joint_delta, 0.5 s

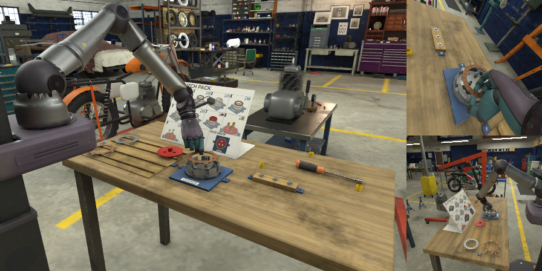R joints -15 62 -29 89 -9 50 136, 513 -155 59, 12 -7 -99, -63 -77 -2, 7, tips 18 31 107, 18 61 108, 6 45 62, -10 43 56, -22 42 51. Torso joints 798. Base. Camera -245 -780 489, 73 59 -34, 63 -78 0

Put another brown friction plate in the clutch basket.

R507516506496504486496493t501506497i501493496m500500501r500500500l500499501 B500500500
